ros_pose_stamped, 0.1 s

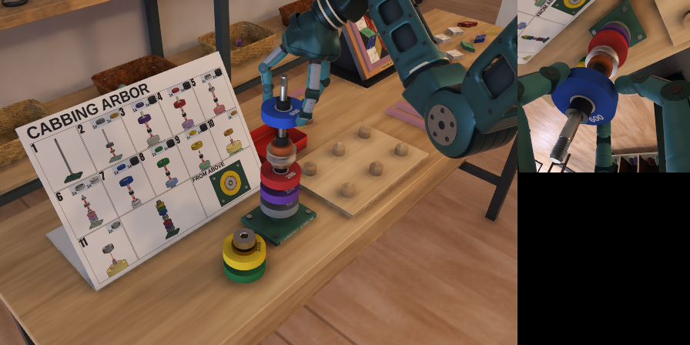R 508 -103 254, 6 26 -96, -94 -30 -14, 63, tips 0 -48 152, 19 11 148, -43 25 152. Base. Camera 77 521 694, 50 -61 -61, -77 -64 0
pose: {position: {x: 0.5081, y: -0.1030, z: 0.2538}, orientation: {x: -0.805, y: 0.578, z: 0.052, w: 0.123}}
gripper: {position: 0.0629}
thumb: {thumb_x: 0.0000, thumb_y: -0.0480, thumb_z: 0.1523}
index: {index_x: 0.0189, index_y: 0.0109, index_z: 0.1477}
middle: {middle_x: -0.0428, middle_y: 0.0247, middle_z: 0.1523}
base: {forward: 0.0000, left: 0.0000, turn_left: 0.000}

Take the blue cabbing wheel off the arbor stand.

pose: {position: {x: 0.5082, y: -0.1030, z: 0.3041}, orientation: {x: -0.805, y: 0.578, z: 0.054, w: 0.123}}
gripper: {position: 0.0481}
thumb: {thumb_x: 0.0000, thumb_y: -0.0278, thumb_z: 0.1483}
index: {index_x: 0.0189, index_y: 0.0106, index_z: 0.1477}
middle: {middle_x: -0.0181, middle_y: 0.0099, middle_z: 0.1464}
